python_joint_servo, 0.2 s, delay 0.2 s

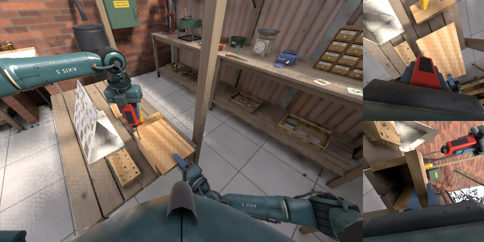R joints 29 33 -89 102 -80 -43 27, 404 24 129, 78 63 0, 0 0 100, 18. L joints 100 41 -100 92 -82 86 -129, 500 197 292, 0 -1 -100, 2 -100 1, 42. Torso joints 482. Base. Head 0 44. Camera 109 -1 634, 72 0 -69, 0 -100 0
right.servo_j([0.498, 0.571, -1.560, 1.774, -1.388, -0.753, 0.467])
right.gripper.move(0.018)
left.servo_j([1.743, 0.711, -1.747, 1.602, -1.438, 1.499, -2.246])
left.gripper.move(0.042)
torso.move(0.482)
base.move(0.000, 0.000, 0.000)
head.move(0.000, 0.768)

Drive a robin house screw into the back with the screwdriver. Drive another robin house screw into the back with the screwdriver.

right.servo_j([0.501, 0.574, -1.558, 1.781, -1.369, -0.745, 0.452])
right.gripper.move(0.000)
left.servo_j([1.716, 0.711, -1.761, 1.597, -1.453, 1.475, -2.270])
left.gripper.move(0.032)
